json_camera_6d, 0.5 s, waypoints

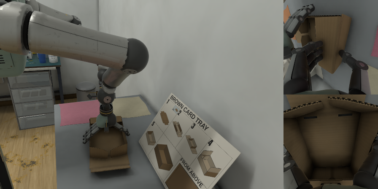R -169 213 955, -6 89 45, -97 5 -23, 126, tips 0 -103 125, 23 103 128, 0 102 128, -23 103 128. L -188 123 1047, 7 98 -16, -21 17 96, 43, tips 0 31 144, 23 -29 146, 0 -29 147, -23 -29 146. Base. Camera 670, 8 -89 -45
{"right": {"position": [-0.169, 0.213, 0.955], "rotation": [0.231, 0.456, -0.860, -0.971, 0.050, -0.235], "gripper": 0.126, "thumb": [0.000, -0.103, 0.125], "index": [0.023, 0.103, 0.128], "middle": [0.000, 0.102, 0.128], "ring": [-0.023, 0.103, 0.128]}, "left": {"position": [-0.188, 0.123, 1.047], "rotation": [-0.974, 0.037, -0.224, -0.214, 0.169, 0.962], "gripper": 0.043, "thumb": [0.000, 0.031, 0.144], "index": [0.023, -0.029, 0.146], "middle": [0.000, -0.029, 0.147], "ring": [-0.023, -0.029, 0.146]}, "base": [0.000, 0.000, 0.000]}

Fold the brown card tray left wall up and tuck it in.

{"right": {"position": [-0.169, 0.217, 0.957], "rotation": [0.233, 0.455, -0.859, -0.970, 0.046, -0.239], "gripper": 0.126, "thumb": [0.000, -0.099, 0.128], "index": [0.023, 0.101, 0.130], "middle": [0.000, 0.103, 0.128], "ring": [-0.023, 0.103, 0.127]}, "left": {"position": [-0.187, 0.135, 1.046], "rotation": [-0.973, 0.027, -0.229, -0.230, -0.164, 0.959], "gripper": 0.033, "thumb": [0.000, 0.026, 0.143], "index": [0.023, -0.025, 0.145], "middle": [0.000, -0.025, 0.146], "ring": [-0.023, -0.024, 0.145]}, "base": [0.000, 0.000, 0.000]}
